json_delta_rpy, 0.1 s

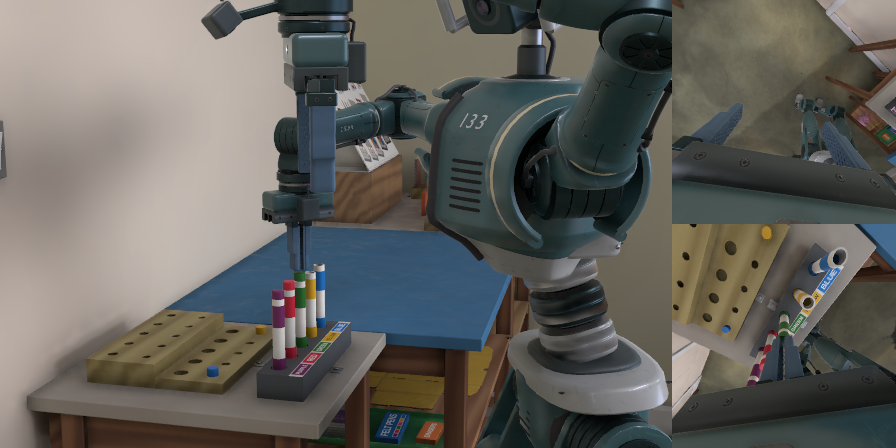R 312 -324 179, 0 0 -100, -92 -39 0, 4. L 358 402 436, 0 0 -100, 0 -100 0, 110. Base. Camera 451 1312 563, -12 -97 -19, -99 12 -1

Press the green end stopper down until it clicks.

{"right": {"grip": 0.00}}
